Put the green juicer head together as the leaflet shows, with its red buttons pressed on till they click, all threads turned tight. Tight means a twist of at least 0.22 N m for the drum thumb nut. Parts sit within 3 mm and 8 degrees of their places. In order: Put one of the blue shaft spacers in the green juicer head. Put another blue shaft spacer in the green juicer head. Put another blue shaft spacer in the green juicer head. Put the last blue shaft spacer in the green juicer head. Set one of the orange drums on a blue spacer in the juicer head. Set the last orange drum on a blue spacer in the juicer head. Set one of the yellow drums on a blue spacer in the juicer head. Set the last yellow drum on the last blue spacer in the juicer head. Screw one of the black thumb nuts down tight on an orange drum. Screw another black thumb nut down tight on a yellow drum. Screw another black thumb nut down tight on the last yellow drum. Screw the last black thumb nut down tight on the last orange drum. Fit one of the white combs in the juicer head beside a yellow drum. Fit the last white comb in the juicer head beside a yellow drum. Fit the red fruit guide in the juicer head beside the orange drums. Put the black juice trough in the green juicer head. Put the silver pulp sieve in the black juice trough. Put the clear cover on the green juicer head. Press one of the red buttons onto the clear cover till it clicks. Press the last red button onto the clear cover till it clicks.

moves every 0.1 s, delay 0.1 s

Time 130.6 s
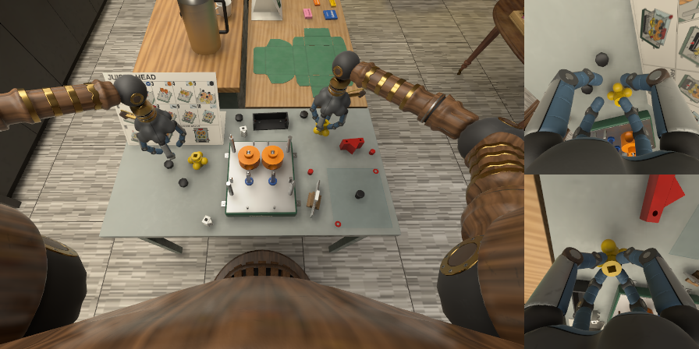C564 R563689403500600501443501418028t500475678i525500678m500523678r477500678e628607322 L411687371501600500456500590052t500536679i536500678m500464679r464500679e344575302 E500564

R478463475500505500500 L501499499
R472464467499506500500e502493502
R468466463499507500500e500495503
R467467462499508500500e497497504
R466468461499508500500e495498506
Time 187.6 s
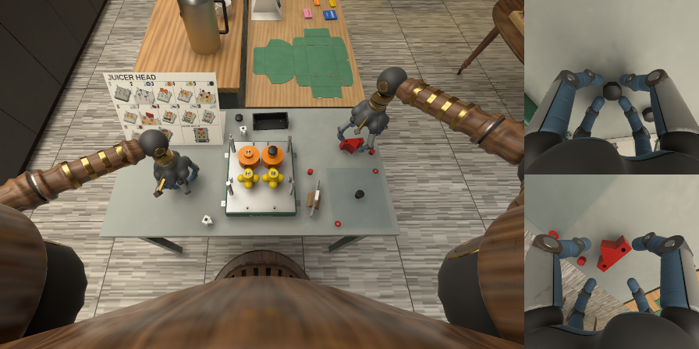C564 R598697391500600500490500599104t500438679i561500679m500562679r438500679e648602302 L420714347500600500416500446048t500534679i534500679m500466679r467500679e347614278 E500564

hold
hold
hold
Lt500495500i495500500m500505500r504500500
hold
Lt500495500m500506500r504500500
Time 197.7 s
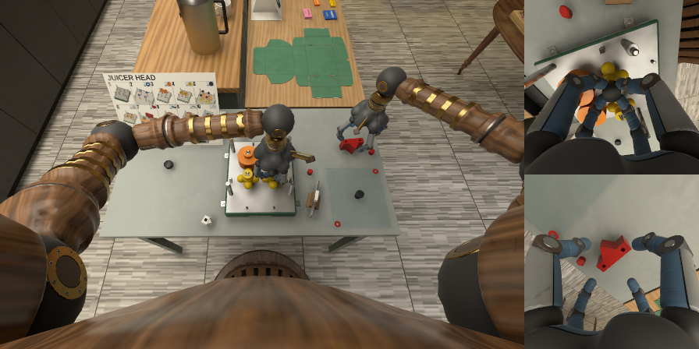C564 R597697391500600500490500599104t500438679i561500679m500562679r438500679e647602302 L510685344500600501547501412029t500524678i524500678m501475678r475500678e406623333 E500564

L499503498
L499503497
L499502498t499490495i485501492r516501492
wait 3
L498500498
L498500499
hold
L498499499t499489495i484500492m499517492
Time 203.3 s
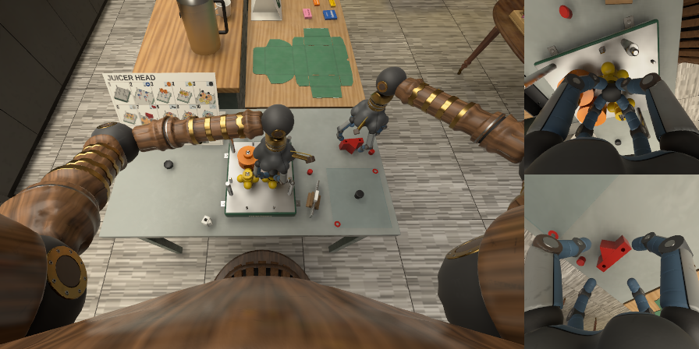C564 R597697391500600500490500599104t500438679i561500679m500562679r438500679e647602302 L510685344500600501547501412029t500524678i525500678m501475679r475500678e406624332 E500564

hold
L499503499
L499502498
L498501498
L498501499
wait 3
L499502499
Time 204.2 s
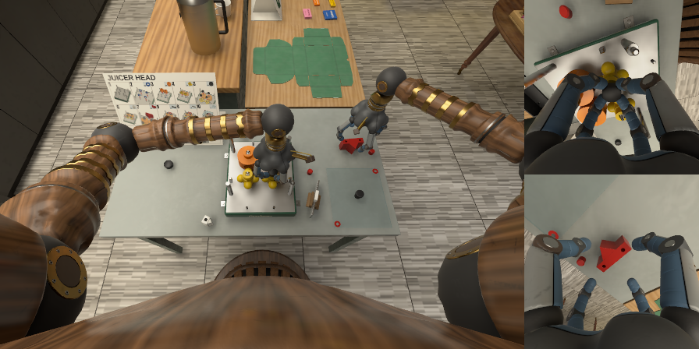C564 R597697391500600500490500599104t500438679i561500679m500562679r438500679e647602302 L510685344500600501547500412029t500524678i525500678m501475678r475501678e406624332 E500564

L498502499
L497500500
hold
L497500500
L497499500
L499500500
hold
L499501500
L499502499
L499502500
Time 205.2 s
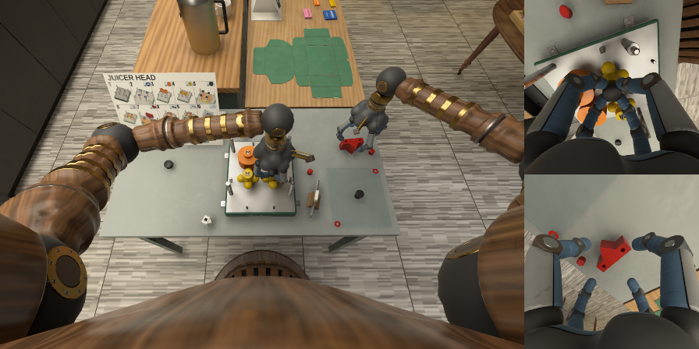C564 R597697391500600500490500599104t500438679i561500679m500562679r438500679e647602303 L510685345500600500547500412029t500525678i524501678m500476678r475501678e406624332 E500564

L498502501
L498501501
L500500500
hold
L500501500
L499502499
hold
L500502500
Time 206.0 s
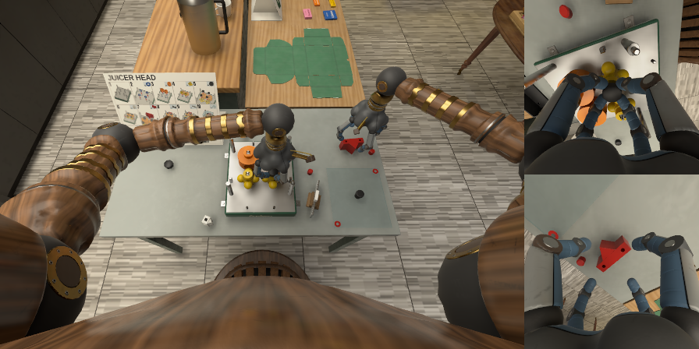C564 R597697391500600500490500599104t500438679i561500679m500562679r438500679e647602303 L510685345500600500547500412029t500525678i524501678m500476678r475501678e407624332 E500564

L500501501
hold
L500501499
L499501499
hold
L499502499
hold
L500501500
L502500500
L502500501
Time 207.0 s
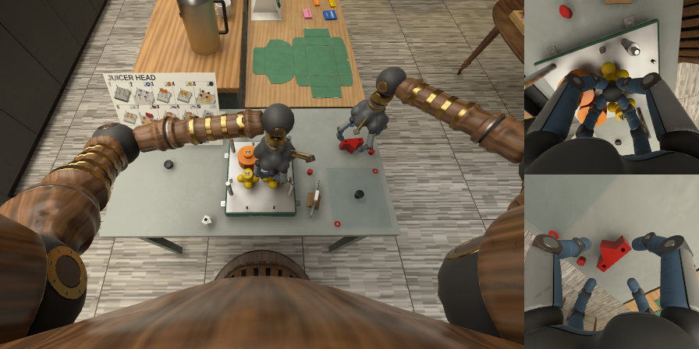C564 R597697391500600500490500599104t500438679i561500679m500562679r438500679e647602303 L510685345500600500547500412030t500525678i524501678m500476678r475501678e407624332 E500564

L503499501
L501499499
L500500498t499488494i487500493m501516492
L500500498
L500501498
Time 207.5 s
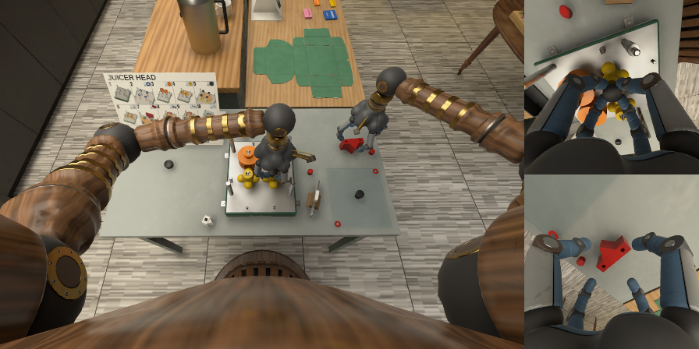C564 R597697391500600500490500599104t500438679i561500679m500562679r438500679e647602302 L510685345500600500547500412030t500525678i523500678m499476678r474501678e407624332 E500564

L500502498
hold
L501501499
L502500498
L501500498
L500501498
L499501498t499489495i486501493r518500491
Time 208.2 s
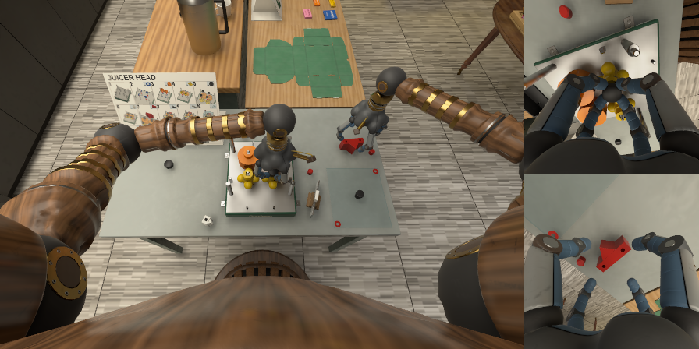C564 R597697391500600500490500599104t500438679i561500679m500562679r438500679e647602302 L510685344500600500547501412029t500524678i524500678m499475679r474501678e407625332 E500564

L499502498
hold
L500502498
L502501497
L503500496
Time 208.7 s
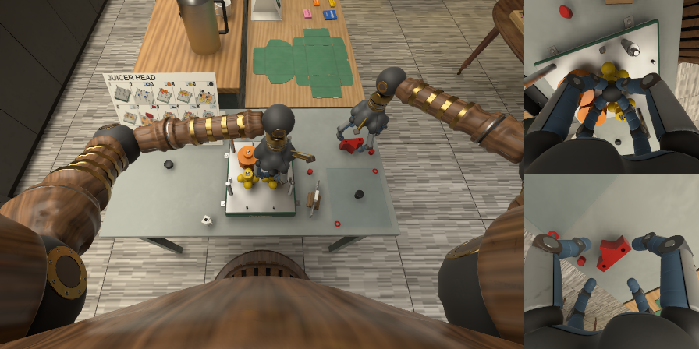C564 R597697391500600500490500599104t500438679i561500679m500562679r438500679e647602302 L510685344500600501547501412029t500524678i524500678m500475679r475500678e407625332 E500564

hold
L501499497
L500499497t499490495i486503493m501518491
L499501498t499490495
Lt499490495
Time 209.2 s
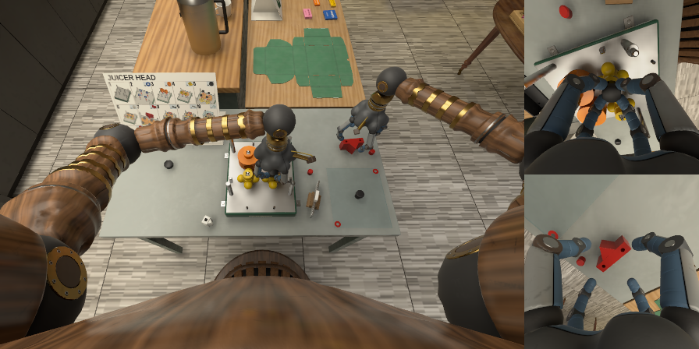C564 R597697391500600500490500599104t500438679i561500679m500562679r438500679e647602302 L510685344500600501547501412029t500524678i524500678m500475679r475500678e407625331 E500564

L500502498t499490495r517500491
Lt499490495
L500501496t499490495
L500501497t499490495
L500501498t499490495
Lt499490495
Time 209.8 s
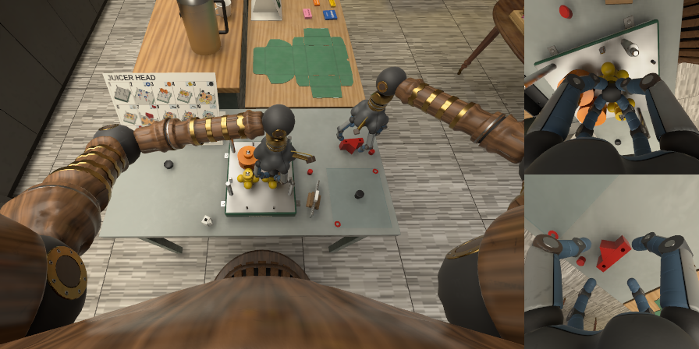C564 R597697391500600500490500599104t500438679i561500679m500562679r438500679e647602302 L510685344500600501547501412029t500524678i524500678m500475679r475500678e407625331 E500564

L500502498t499490495
L499502499t499490495
Lt499490495
L499501497t499490495i485501492
L499500496t499490495
L500500495t499489495
L499499495t499490495
L498499497t499490495
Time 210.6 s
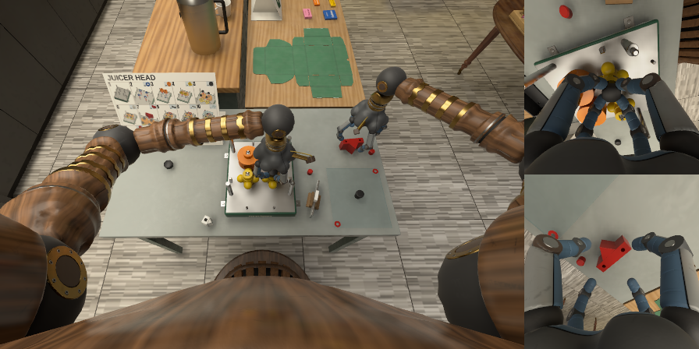C564 R597697390500600500490500599104t500438679i561500679m500562679r438500679e647602302 L510685344500600501547501412030t500524678i525500678m501475679r475500677e407625331 E500564

L498500498t499490495
L498501498
hold
hold
L498501498500513500500
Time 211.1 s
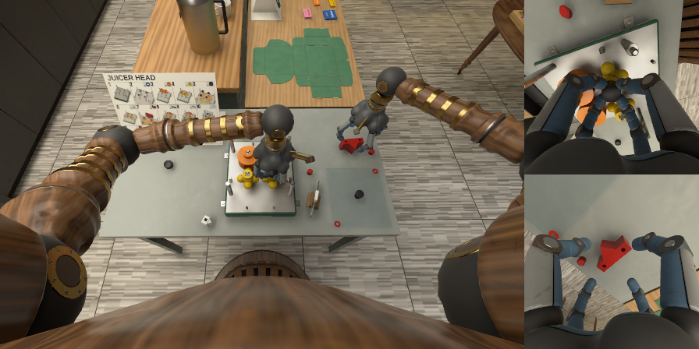C564 R597697391500600500490500599104t500438679i561500679m500562679r438500679e647602302 L509685344500600501547501412029t500524678i525500678m501475679r476500677e406625331 E500564

L498501498500527500500
L498501498500539500500e498475517
L498501498500547501500
L498501498500551501500
L498501499499552500500e500469517
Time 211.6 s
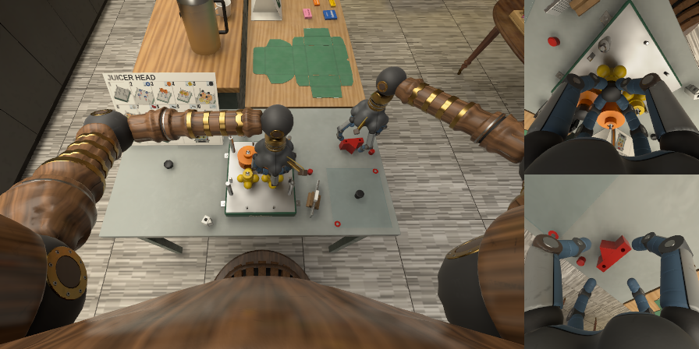C564 R597697391500600500490500599104t500438679i561500679m500562679r438500679e647601302 L509685344500600501484501401029t500524678i525500678m501475679r475500677e405613339 E500564

L497501499499551500500
L497501499500551500500
L498501499500550500500e504473513
L498501499500550501500
L498501499500550501500e507473512
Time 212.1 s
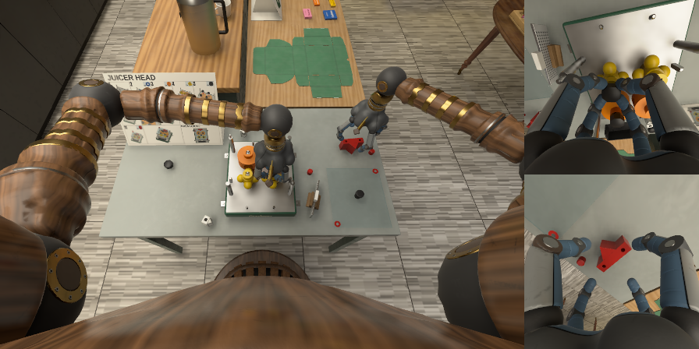C564 R597697391500600500490500599104t500438679i561500679m500562679r438500679e647602302 L509686344501600501406501466029t500524678i524500678m501475679r475500677e406597346 E500564

L498501499500550500500
L498501500500550500500t499490495i485500493m499518491r516502492
L498501500500549500500e509477509
L499501500500549500500
L499501499500550500500
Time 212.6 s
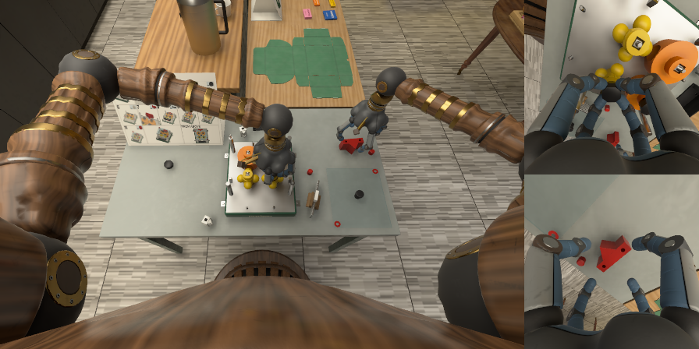C564 R597697391500600500490500599104t500438679i561500679m500562679r438500679e647602302 L509686344501600500417501556029t500524678i524499678m500475678r475501678e410584351 E500564

L499501500500550500500e510479507
L499501499500550500500
L499501499500550500500e512480506
L500501499500550500500t499490495i485501492r516500492
L500501499500550500500
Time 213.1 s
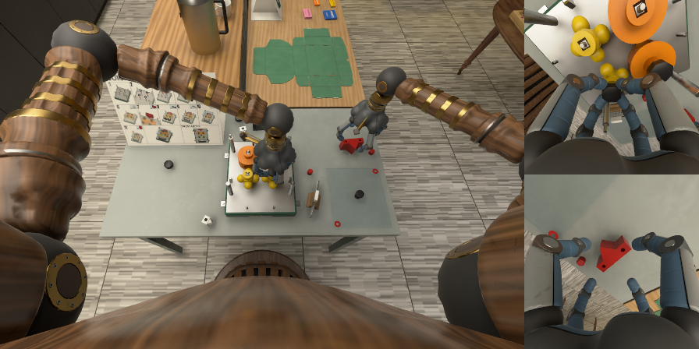C564 R597697391500600500490500599104t500438679i561500679m500562679r438500679e647602302 L510686344500600499489501599030t500524678i524499678m500475678r475501678e415573355 E500564

L499501499500549500500e510483504
L500501498500549500500
L500501498500550500500
L499501498500549499500e510486502
L499501498500547499500
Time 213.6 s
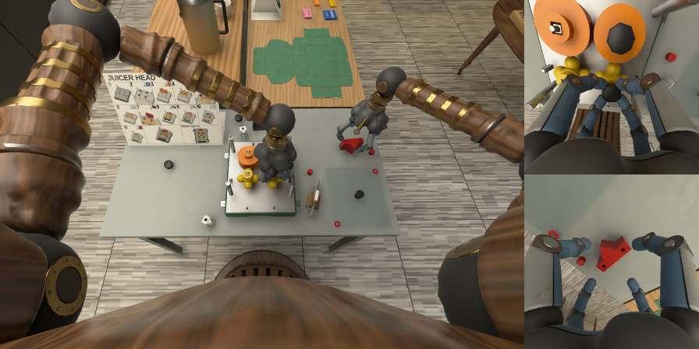C564 R597698391500600500490500599104t500438679i561500679m500562679r438500679e647601302 L510686344499600500574501567030t500524678i524500678m500475678r475501678e420564356 E500564

L499501498500541500500
L499501498500531500500
L499501498500517500500
L499501498500506500500
hold
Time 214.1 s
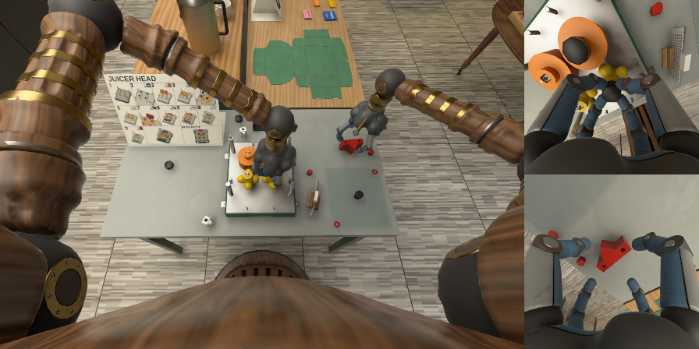C564 R597699391500600500490500599104t500438679i561500679m500562679r438500679e647602302 L510687344499600500599501517030t500524678i524500678m500475678r475501678e423561357 E500564

Lt499489495i485502492m501518491r516499492
L499499499500500500500t499489495
Lt499489495
hold
hold
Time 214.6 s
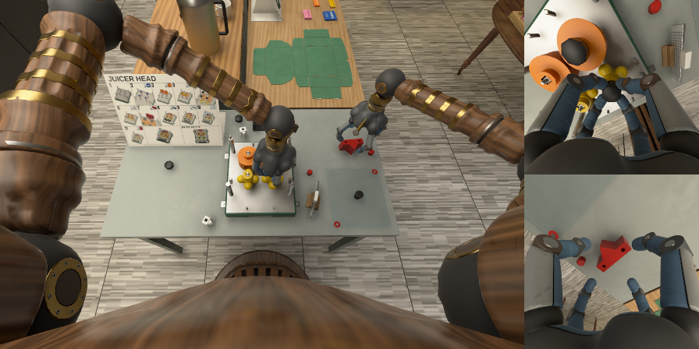C564 R597699391500600500490500599104t500438679i561500679m500562679r438500679e647602302 L510687344499600500599501516030t500524678i524500678m500475678r475500678e423561357 E500564

L499500498500498500500t499491496i487501494m500515493r514499494
L499501498500495500500t500496498i495500497m500506497r506500497
L499501498500488500500t500501500i500499500m499500500r499500500
L499501498500479500500i501500500m499499500
L499501498500468500500t500502500i501500500m499498500r498501500
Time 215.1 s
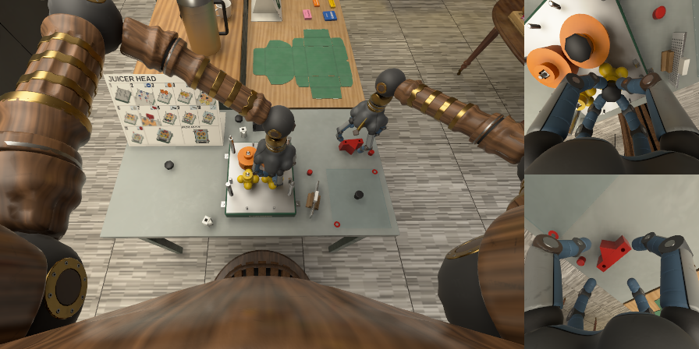C564 R597699391500600500490500599104t500438679i561500679m500562679r438500679e647602302 L510687344499600500594501534033t500526679i526501678m501474679r474500678e421563356 E500564

L499501498500458500500t500502500i502500500m499498500r498501500e493515498
L499500499500453500500t500504500i503499500m499496500r496501500
L499499499500452500500i503499499m499497499e491517497
L499500498500452500500i502499499r498500500
L499499499500452500500t500501500m500498500e493518496
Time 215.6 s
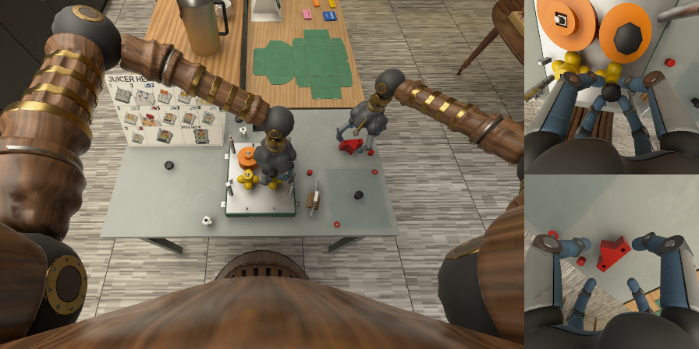C564 R597699390500600500490500599104t500438679i561500679m500562679r438500679e647602302 L510687344500600499534501594041t500530679i530501678m500470678r470501678e416572355 E500564

L499500499500451500500t500501500i501500501r499499501
L499500499501451500500e493517496
L498500499500452500500t500501500r499499501
L499499499500452500500r499500500
L499499499500452501500i500499500e494521494
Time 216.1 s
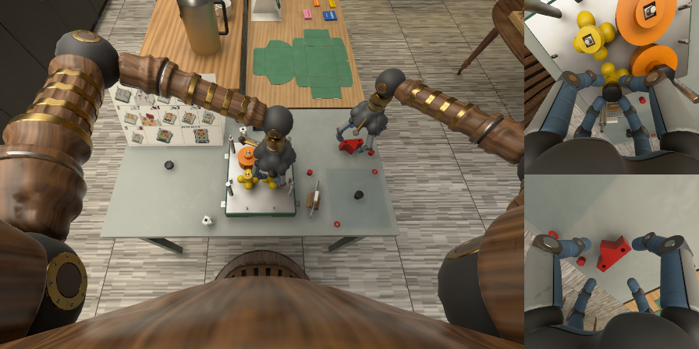C564 R597699391500600500490500599104t500438679i561500679m500562679r438500679e647602302 L510687344500600499444501583043t500531679i531501679m500469679r469500679e411583352 E500564

L499500498500452500500
L500500499500452500500e494523492
L500500499500451500500
L499500499501451500500e496521492
L499500499501452500500
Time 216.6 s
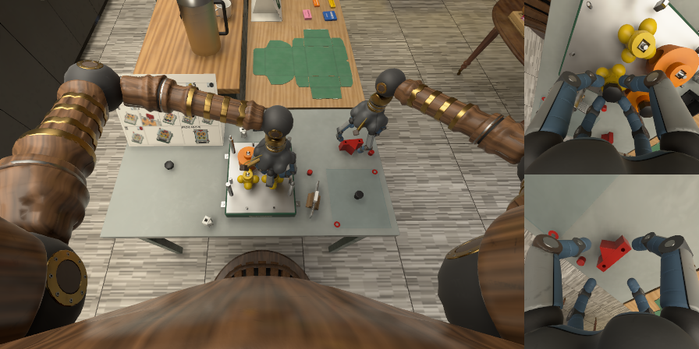C564 R597699391500600500490500599104t500438679i561500679m500562679r438500679e647602302 L510687344501600500400501495043t500531679i531500679m500469679r468500679e407595347 E500564

L499499499500451500500
L499499498500450500500e497527488
L499500498500449500500
L499500499500449500500e499527486
L499500500500450500500
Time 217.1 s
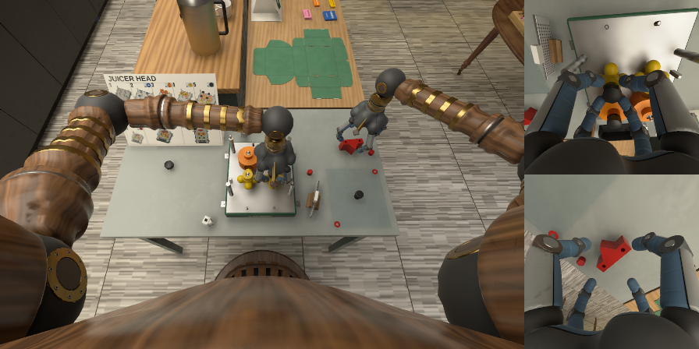C564 R597699391500600500490500599104t500438679i561500679m500562679r438500679e647602302 L510687344501600500448500414043t500531679i531500679m500469679r468500679e405610340 E500564

L499500499500450500500
L499500498501449500500e504529483
L499499499501448501500
L499499499500447500500e507530480
L500500499500447500500
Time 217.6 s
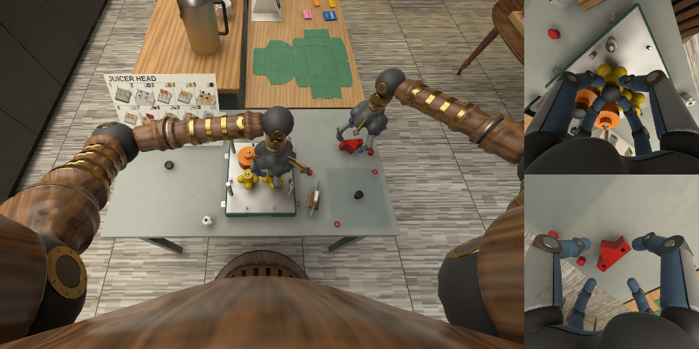C564 R597699391500600500490500599104t500438679i561500679m500562679r438500679e647602302 L510687344500600500535500406043t500531679i531500679m500469679r468500679e407627329 E500564

L499500498501451500500e508521485
L499500498501458500500e504507495
L499499500501470500500
L499499499500486500500
hold
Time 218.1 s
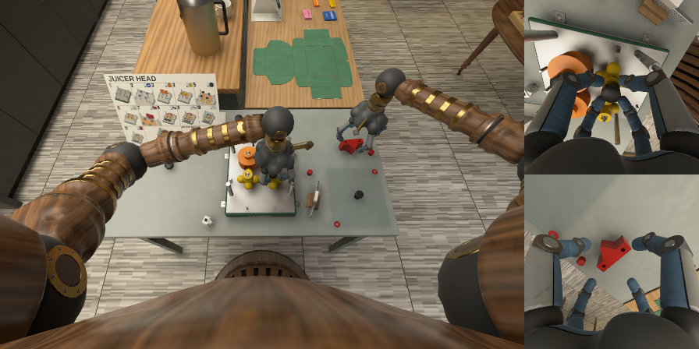C564 R597699391500600500490500599104t500438679i561500679m500562679r438500679e647602302 L510687344500600500586500448043t500531679i531500679m500469679r468500679e409635324 E500564

hold
L499500499501502500500t500498500i498500500m500502500r502500500
L499500499500504500500t500495500i495500500m500504500r505500500
L499499499500506500500e500493506
L499499500500508500500t500495500i495500500m500505500r505500500
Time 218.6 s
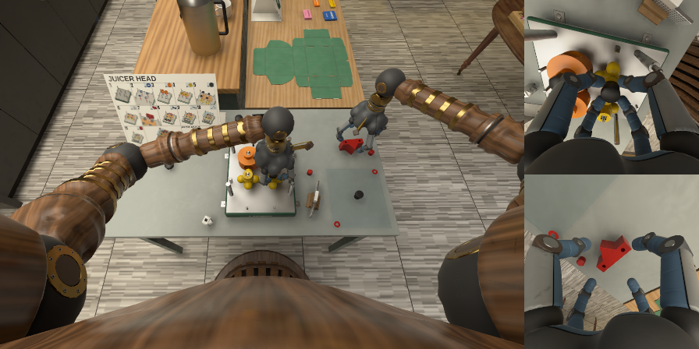C564 R597699391500600500490500599104t500438679i561500679m500562679r438500679e647602302 L510687344500600500582501443037t500527679i528500679m500471679r472500679e409634325 E500564

L499499499500513500500t500495500i500501500m500505500r505500500
L499499499500520500500t500501500m500500501r505500500
L498500499500532500500t500496498i493501497m500506497r506500497e495479516
L498500499500542500500t500492495i485500493m500513493r512500493
L498499500500547500500t500487493i480500490m500518490r516499490e495470520
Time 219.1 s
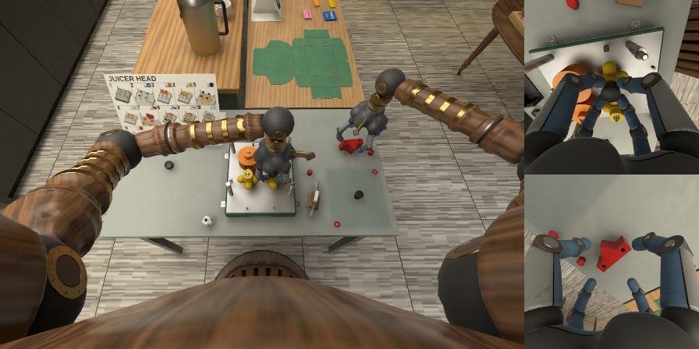C564 R597699391500600500490500599104t500438679i561500679m500562679r438500679e647602302 L509688344499600501537501407032t500526678i527500679m500474678r475500678e407625331 E500564

L498499500499550499500
L498499500499550499500r515499492e497469519
L498498500500550500500
L499498500500551500500t500489495i482499491r514500493e502470517
L499498500500551500500m500516492
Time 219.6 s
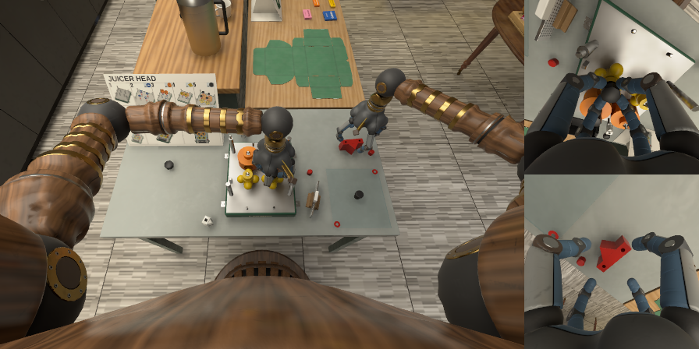C564 R597699391500600500490500599104t500438679i561500679m500562679r438500679e647602302 L509688344500600500443500418031t500525678i526500678m500475678r476500678e405608341 E500564

L499498500500550500500e503470515
L499498501500549500500
L499498501500548500500
L499498501500548500500e506474511
L499498501500548500500
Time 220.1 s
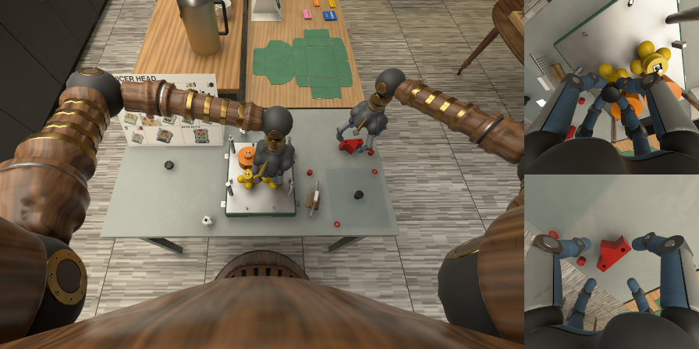C564 R597699391500600500490500599104t500438679i561500679m500562679r438500679e647602302 L509688345500600500401500488031t500525678i526500678m500474678r476500678e408593348 E500564

L499499501500548500500
L500498501500549500500e508477509
L500498500500549500500
L500498500500548500500r514502493e509479507
L500498500500548499500
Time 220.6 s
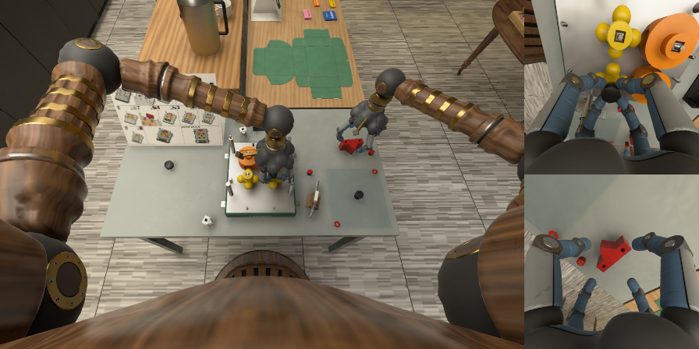C564 R597699391500600500490500599104t500438679i561500679m500562679r438500679e647602302 L510688345500600499432500573031t500525678i526500678m500474678r476500678e412581352 E500564

L500499500500548499500e510479506
L500498500501548500500
L500498500501548500500
L500499499500548500500e509484504
L500498499500549500500
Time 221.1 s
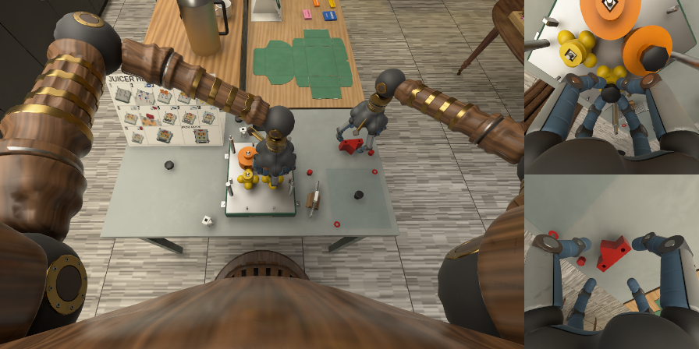C564 R597699391500600500490500599104t500438679i561500679m500562679r438500679e647602302 L510688344499600499518501598031t500525678i526499678m500474678r476500678e418571355 E500564

L500498499500549499500e510484503
L500499499500548499500
L500499499500548500500
L500498499500546500500i482499491m502517491e511486502
L499498499500540499500
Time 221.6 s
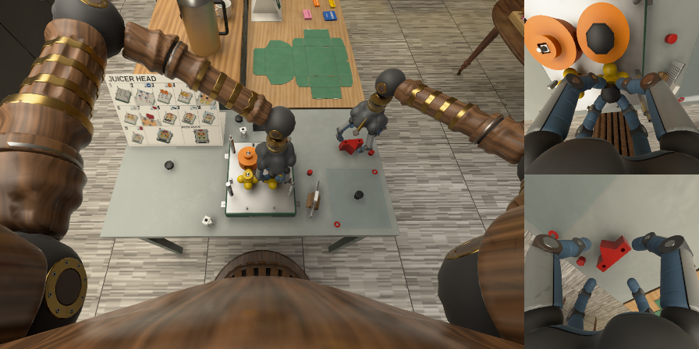C564 R597700391500600500490500599104t500438679i561500679m500562679r438500679e647603302 L510689344499600500592501538031t500525678i526499678m500474678r475500678e423564357 E500564

L499499499500532499500
L499498499500518500500
hold
Lt501491496i485499493m502514493r512501494
Lt501492496i487499494m502512494r510501495
